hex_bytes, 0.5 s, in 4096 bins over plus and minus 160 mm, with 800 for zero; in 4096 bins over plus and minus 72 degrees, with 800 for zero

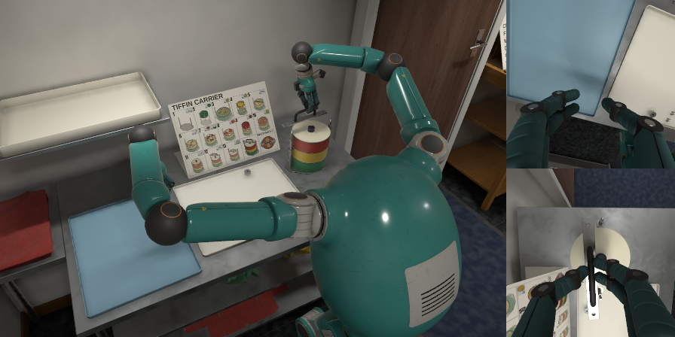R 203 786 1281, 19 98 10, 49 -1 -87, 5, tips 0 -11 145, 12 11 147, -12 12 147. L -298 838 837, 0 100 0, 77 0 64, 31, tips 0 25 145, 12 -24 146, -12 -24 147. Base. Camera 1844, -1 65 76, 100 1 0

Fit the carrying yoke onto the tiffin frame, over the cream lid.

8BC7E88727F281085CFFF800800800800800800800800800800800800800800800C04800800800800800800800800800800800800
